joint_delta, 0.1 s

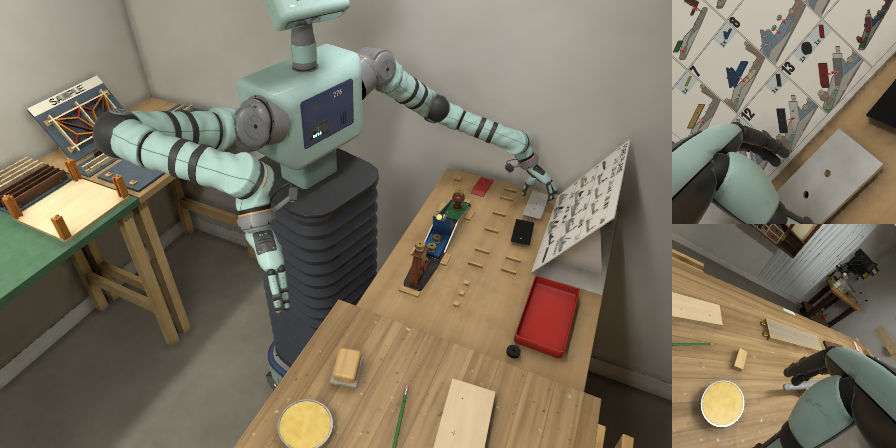R joints 30 114 -28 118 -122 73 -136, 397 -465 420, 0 0 -100, 87 -50 0, 81, tips 13 -10 103, 18 89 104, 3 90 105. L joints 10 48 -2 57 67 -45 3, 432 593 48, 0 0 -100, -96 -26 0, 68, tips 13 1 104, 20 -79 106, 5 -80 106. Torso joints 432. Base. Camera 935 -827 1081, -56 54 -63, 72 70 -5

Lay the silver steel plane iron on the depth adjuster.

R500500500500500501500500 L506496498485504510481499t500499500m500500500 B500500500
